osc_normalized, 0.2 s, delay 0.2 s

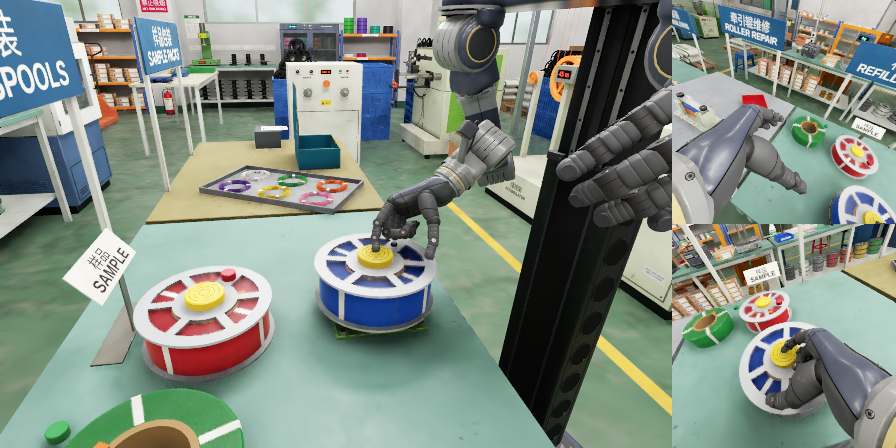R 337 12 122, 47 55 -69, 71 -70 -8, 48, tips 15 3 124, 22 88 126, 6 43 74, -10 40 66, -21 39 59. L 384 306 354, 40 -61 -69, -86 -50 -5, 96, tips 15 12 123, 21 -106 124, 4 -106 125, -13 -107 122, -28 -104 102. Base. Camera 659 481 428, -36 -83 -43, -92 40 0

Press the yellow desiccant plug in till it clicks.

[0.007, 0.002, 0.074, 0.000, 0.000, 0.000, -0.05, 0.000, 0.000, 0.000, -0.010, 0.006, -0.007, 0.000, 0.000, 0.000, 0.000, 0.000, 0.000, 0.000, 0.000, 0.000, 0.004, 0.001, -0.002, 0.000, 0.000, 0.000, -1.00, 0.000, 0.000, 0.000, 0.000, 0.000, 0.000, 0.000, 0.000, 0.000, 0.000, 0.000, 0.000, 0.000, 0.000, 0.000, 0.000, 0.000, 0.000]
